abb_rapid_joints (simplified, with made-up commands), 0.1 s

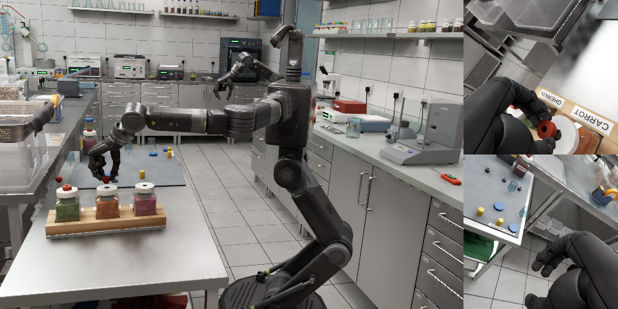R joints 81 80 -51 119 -93 83 -155, 397 -336 304, 0 0 -100, 97 25 0, 30, tips 15 25 125, 24 69 126, 6 69 125, -10 40 66, -21 39 60. L joints 81 83 -78 59 103 -57 -25, 446 678 171, 1 -1 -100, -100 -6 -1, 18, tips 15 -28 124, 24 -60 125, 6 -61 125, -10 -44 56, -22 -42 51. Torso joints 339. Base. Camera -247 1728 585, 26 -93 -26, -96 -28 5
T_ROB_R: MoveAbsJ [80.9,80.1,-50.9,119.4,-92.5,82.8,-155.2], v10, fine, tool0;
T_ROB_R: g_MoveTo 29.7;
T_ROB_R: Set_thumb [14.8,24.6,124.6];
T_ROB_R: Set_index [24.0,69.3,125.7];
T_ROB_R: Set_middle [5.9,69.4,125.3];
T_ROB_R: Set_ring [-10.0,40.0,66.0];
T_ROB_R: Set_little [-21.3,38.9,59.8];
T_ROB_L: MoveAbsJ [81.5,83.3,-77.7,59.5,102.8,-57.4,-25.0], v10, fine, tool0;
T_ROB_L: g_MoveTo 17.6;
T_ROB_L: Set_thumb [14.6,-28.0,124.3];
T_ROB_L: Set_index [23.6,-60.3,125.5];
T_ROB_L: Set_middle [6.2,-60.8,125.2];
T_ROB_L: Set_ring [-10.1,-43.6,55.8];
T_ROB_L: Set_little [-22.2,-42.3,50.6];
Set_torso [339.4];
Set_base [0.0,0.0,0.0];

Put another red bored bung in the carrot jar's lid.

T_ROB_R: g_MoveTo 30.1;
T_ROB_R: Set_thumb [15.0,24.3,125.0];
T_ROB_R: Set_index [24.0,69.4,125.7];
T_ROB_R: Set_middle [5.8,69.5,125.4];
T_ROB_R: Set_ring [-10.3,40.8,65.3];
T_ROB_R: Set_little [-21.0,38.9,59.9];
T_ROB_L: MoveAbsJ [81.4,83.9,-78.0,61.2,101.1,-56.3,-23.9], v80, fine, tool0;
T_ROB_L: g_MoveTo 3.1;
T_ROB_L: Set_thumb [16.0,-37.6,122.2];
T_ROB_L: Set_index [22.8,-55.5,124.5];
T_ROB_L: Set_middle [6.0,-56.7,123.3];
T_ROB_L: Set_ring [-10.2,-43.7,55.6];
T_ROB_L: Set_little [-21.9,-42.3,50.5];
Set_base [0.1,0.0,0.0];
